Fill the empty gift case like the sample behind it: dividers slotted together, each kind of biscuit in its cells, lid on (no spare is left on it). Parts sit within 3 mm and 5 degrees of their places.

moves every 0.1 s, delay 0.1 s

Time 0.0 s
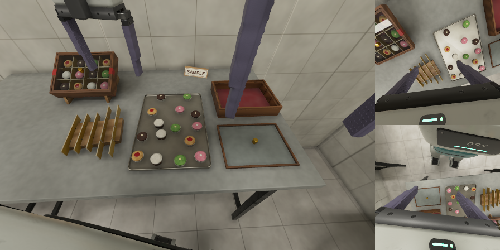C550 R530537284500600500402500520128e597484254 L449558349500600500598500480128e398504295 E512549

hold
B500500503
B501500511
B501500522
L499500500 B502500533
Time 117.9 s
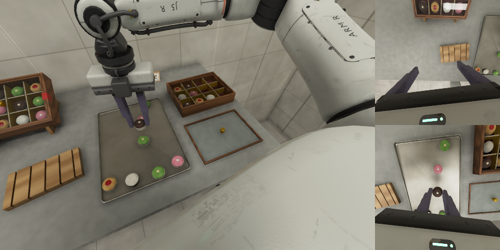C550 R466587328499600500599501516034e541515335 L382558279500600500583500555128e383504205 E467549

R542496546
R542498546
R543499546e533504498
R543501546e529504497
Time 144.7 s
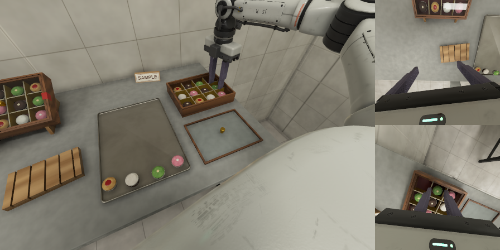C550 R529597389500600500563500422039e579525334 L382558279500600500583500555128e383504205 E467549

R500500500500500500497
hold
hold
R499495498
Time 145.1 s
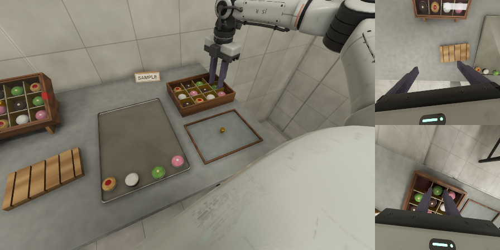C550 R529597389500600500563500422036e579525334 L382558279500600500583500555128e383504205 E467549

R497489495500499500505
R489485485500495500500
R479484473500492500500
R469488461500489500500
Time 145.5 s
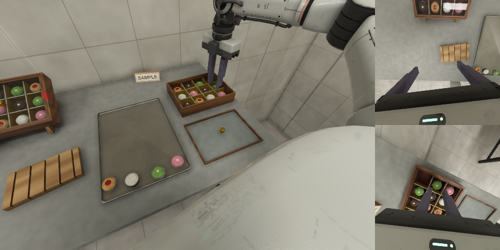C550 R525592384500600500567500426040e580524333 L382558279500600500583500555128e383504205 E467549

R462492452499486500500e495491500
R459495448499484500500e491490501
R458496447499484501500e486491503
R458497446499484501500
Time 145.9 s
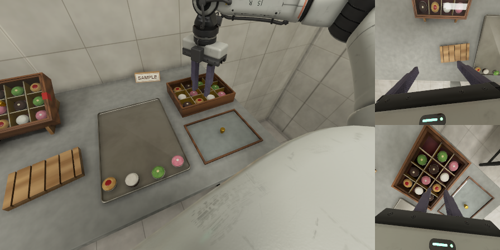C550 R509589364500600500581500441041e578520333 L382558279500600500583500555128e383504205 E467549

R458497447499484500500
R459499447499485500500
R459500447499485501500
R459501447499484501500e460490502
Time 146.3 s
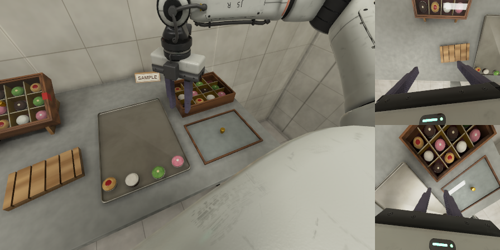C550 R491588340500600500592500462041e568517335 L382558279500600500583500555128e383504205 E467549

R459502447499484500500
R459503447500485500500
R458503447499485501500
R459504447499485501500
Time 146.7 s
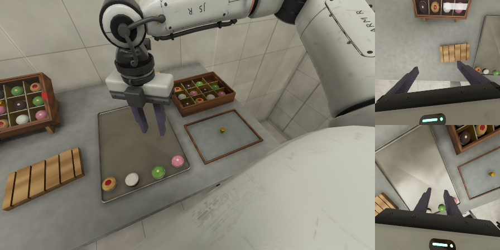C550 R473589317500600500599500485041e548513335 L382558279500600500583500555128e383504205 E467549

R459505448499485501500
R461506450500485501500
R464506455500487501500
R474504467500490501500
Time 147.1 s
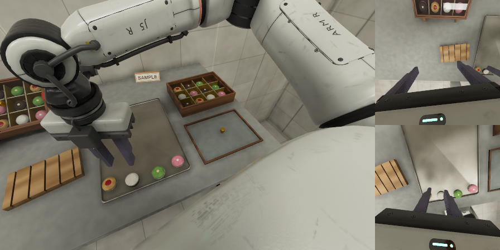C550 R456591294500600500600500508041e524513329 L382558279500600500583500555128e383504205 E467549

R484503480499494500500
R493501491
R498500498500499501500
hold
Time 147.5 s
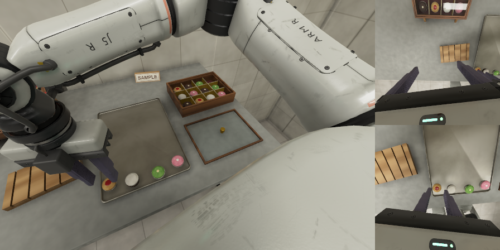C550 R449592286501600500599500515041e513514324 L382558279500600500583500555128e383504205 E467549

hold
hold
R500504500
R500509500e499501500
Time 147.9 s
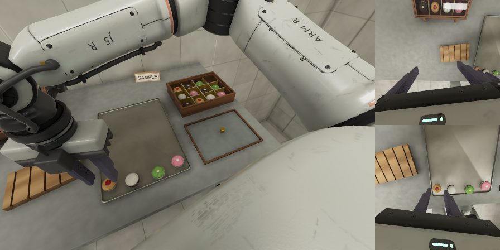C550 R449592286500600500599500516041e514514324 L382558279500600500583500555128e383504205 E467549

R499516501e497504500
R499520501500500500497
R499517501
R500511500
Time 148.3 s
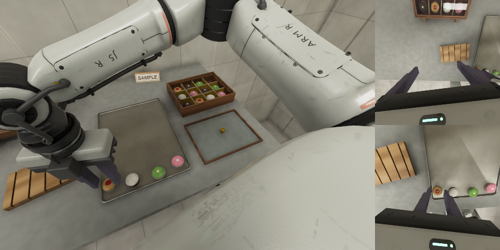C550 R449600287500600500599500516041e512516324 L382558279500600500583500555128e383504205 E467549

R500505500
R500502500500500500497
hold
R500500500500500500497
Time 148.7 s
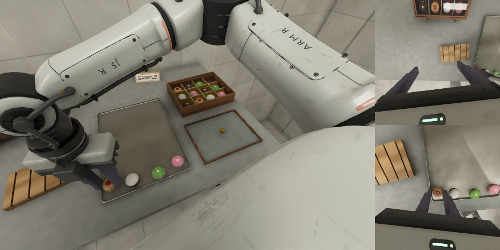C550 R449602287500600500599500516035e512517325 L382558279500600500583500555128e383504205 E467549

hold
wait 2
R500494501
R501487502500501500496
R506480510500502500509
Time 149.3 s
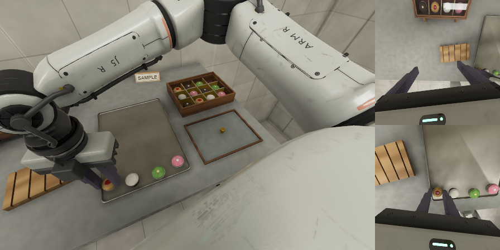C550 R449600287500600500599500516034e512517325 L382558279500600500583500555128e383504205 E467549

R513476520500502499500
R523479535500504499500
R531485547500506500500
R535489553499507500500
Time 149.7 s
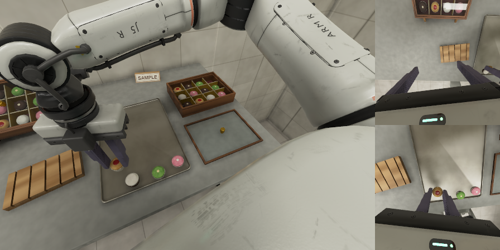C550 R456591299500600500599500510034e522513328 L382558279500600500583500555128e383504205 E467549

R537491555500507499500
R537492556501507499500
R536492556501508499500
R536493556500508499500
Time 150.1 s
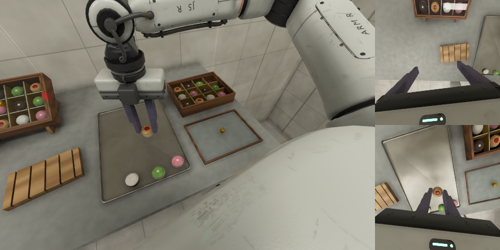C550 R472587323500600499600500500034e544514335 L382558279500600500583500555128e383504205 E467549

R537495555500507499500e537503500
R537498556501507500500
R536498556501507500500
R537500556501508499500
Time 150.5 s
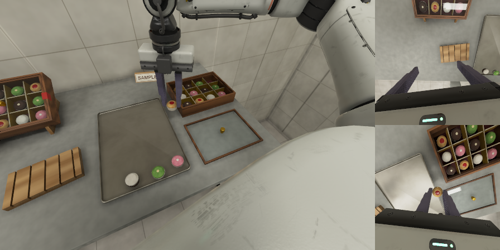C550 R488585347500600499599500488034e561516336 L382558279500600500583500555128e383504205 E467549

R536502556501508499500
R537503555501507499500
R537504556501507500500
R536504556501507500500e501504501
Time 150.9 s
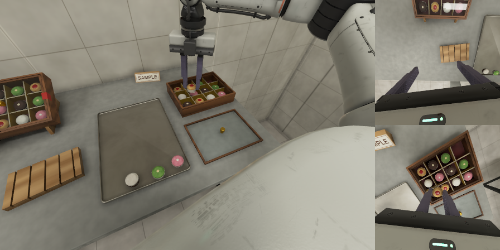C550 R505585372500600499597500477034e569520335 L382558279500600500583500555128e383504205 E467549

R536505555501507499500e494503502
R532507551501507499500
R527509544502506500500
R518508530502504500500
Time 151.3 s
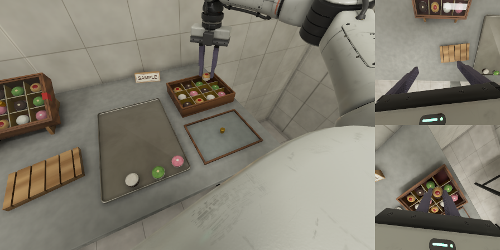C550 R520588395500600498594499467034e567523336 L382558279500600500583500555128e383504205 E467549

R509506516
R502503507
hold
hold
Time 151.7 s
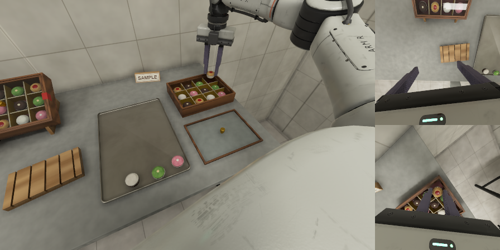C550 R524590401500600500593500464034e564525338 L382558279500600500583500555128e383504205 E467549

hold
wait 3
R499500500
hold
hold
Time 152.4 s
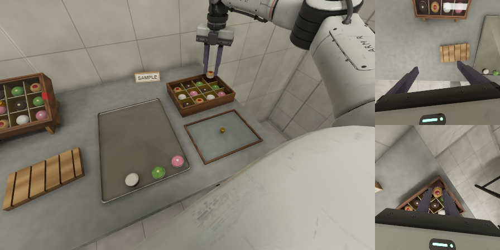C550 R524590401500600500594500465034e563525338 L382558279500600500583500555128e383504205 E467549

hold
R500502500
R500505500
R500510500
R500512499
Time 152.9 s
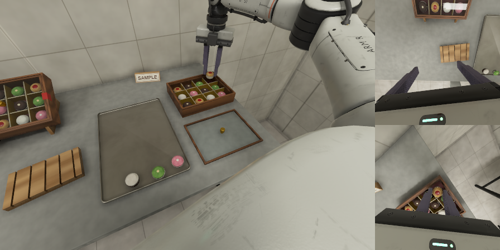C550 R523591401500600500594500465034e563526338 L382558279500600500583500555128e383504205 E467549

R500510499
R500507500500500500510
hold
R500501500
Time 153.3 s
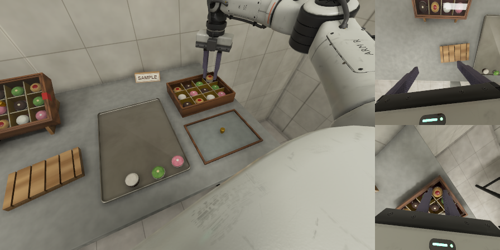C550 R523596401500600500594500465034e564528338 L382558279500600500583500555128e383504205 E467549

R500500500
hold
R500500501500500500497
hold
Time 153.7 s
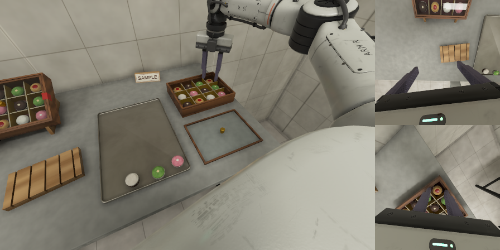C550 R523596401500600500594500465044e564528338 L382558279500600500583500555128e383504205 E467549

hold
R500500500500501500496
hold
R500500500500500500497
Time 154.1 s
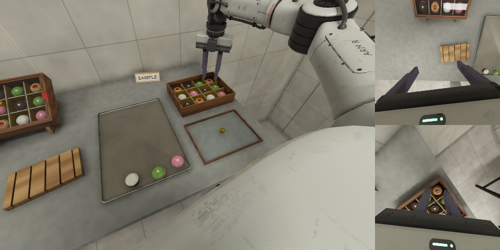C550 R524596401500600500593500464040e564528338 L382558279500600500583500555128e383504205 E467549

hold
hold
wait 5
R500496498
R501490494500500500503
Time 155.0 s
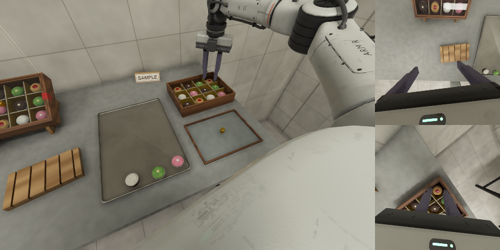C550 R524596401500600500593500464037e564528338 L382558279500600500583500555128e383504205 E467549

R502485482
R503484467
R504487452
R504492442
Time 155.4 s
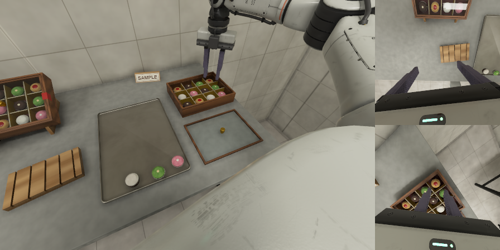C550 R524591393500600500593500464040e572525336 L382558279500600500583500555128e383504205 E467549

R504496436
R505499433e537501481
R505503432
R504505433
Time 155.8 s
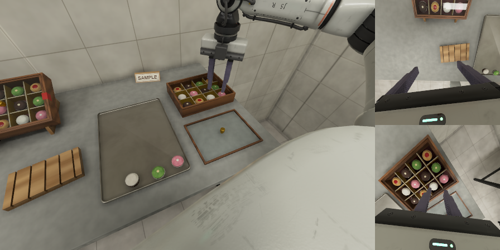C550 R526588366500600501593500464040e591525328 L382558279500600500583500555128e383504205 E467549

R504508437
R504510442
R503508457
R502505473499500500500
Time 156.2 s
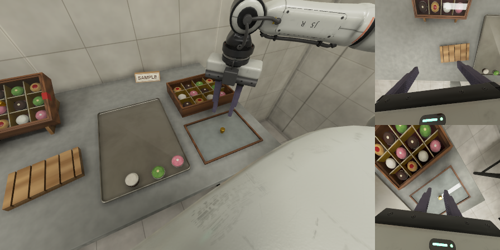C550 R528591339500600501593500464040e601528322 L382558279500600500583500555128e383504205 E467549

R501503487
hold
R500501499
hold
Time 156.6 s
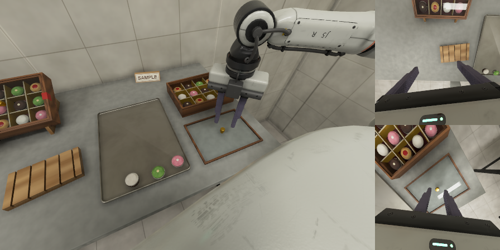C550 R529593332500600501593500464040e603530320 L382558279500600500583500555128e383504205 E467549

R500500500
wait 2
R500504500
R500510499
R499518499
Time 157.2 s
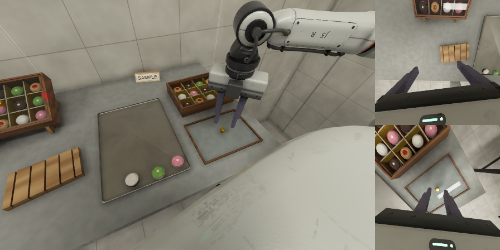C550 R529593332500600500593500464040e603530320 L382558279500600500583500555128e383504205 E467549

R499522499500500500473
R499519499
R500513499
R500506500
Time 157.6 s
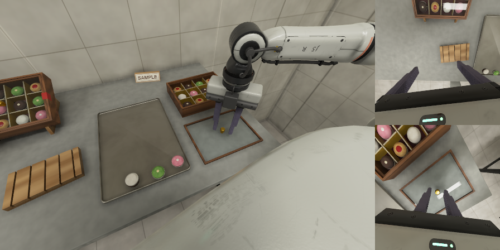C550 R528602331500600500593500464040e602532321 L382558279500600500583500555128e383504205 E467549

R500502500
hold
R500500500499500500492
R500500500499500500492
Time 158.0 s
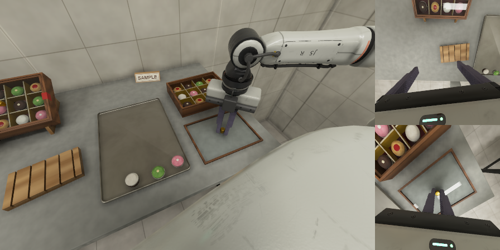C550 R528603331500600500593500464015e602532321 L382558279500600500583500555128e383504205 E467549

R500500500500500500492
hold
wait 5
R500497500
R500492500
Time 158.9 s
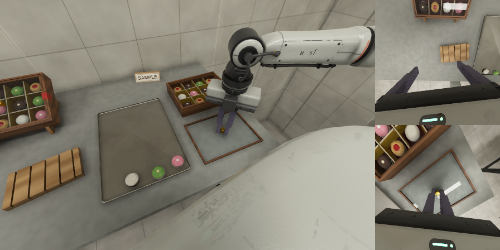C550 R528603331500600500593500464015e602532321 L382558279500600500583500555128e383504205 E467549

R499482503
R497474508e497491502
R493470520e490486506
R489471533e484484510
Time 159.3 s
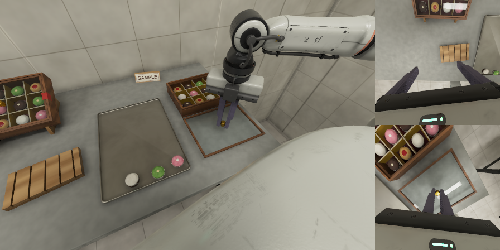C550 R527595334500600500593500464015e602530321 L382558279500600500583500555128e383504205 E467549

R484478546e478485514
R481487555e471487517
R480495558501499500500e466490518
R480499559e464493517
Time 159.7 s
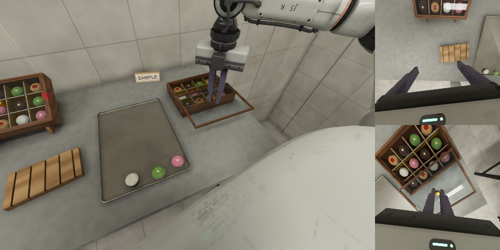C550 R520586355500600499593499464015e592524327 L382558279500600500583500555128e383504205 E467549

R481502556e464496515
R483504550502500501500e466499513
R488504536e474500509
R493503522
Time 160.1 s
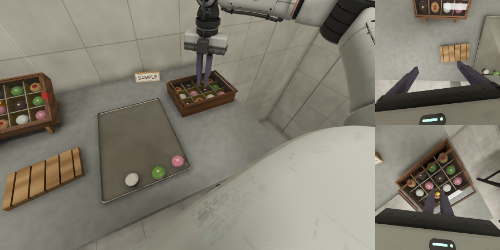C550 R512587377500600499594500465015e576522334 L382558279500600500583500555128e383504205 E467549

R497502511
hold
hold
hold
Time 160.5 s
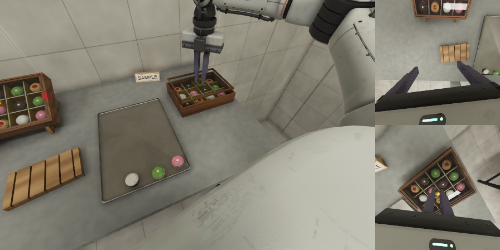C550 R511588381499600500594501465015e571522335 L382558279500600500583500555128e383504205 E467549

hold
R501503499498500500500
R501507498497500500500
R500509498497499500500
R500508499497499500500
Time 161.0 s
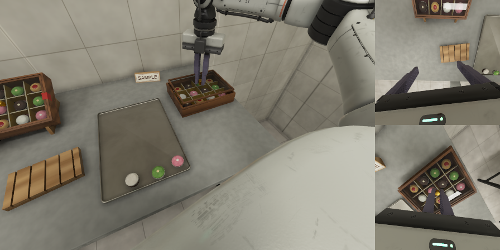C550 R511590381499600498594500465015e571523336 L382558279500600500583500555128e383504205 E467549

R500504500
R501501502
R501500504
R501500503
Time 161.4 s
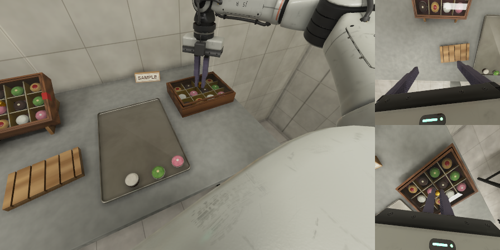C550 R511592381499600495594499466015e570524336 L382558279500600500583500555128e383504205 E467549

R501501502501500500500
R501503500503500499500
R501504500503500499500
R500504499503500499500
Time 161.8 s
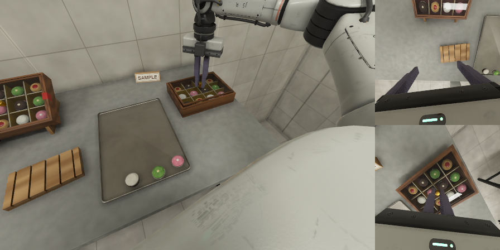C550 R511593382500600497594499466015e570524336 L382558279500600500583500555128e383504205 E467549

hold
hold
hold
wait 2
R500497500
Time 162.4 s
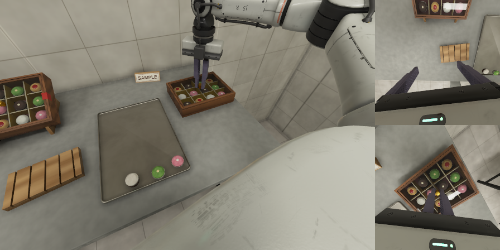C550 R511594381501600500594499466015e571524336 L382558279500600500583500555128e383504205 E467549

R500494500
R500489500
R500486499
R500487499
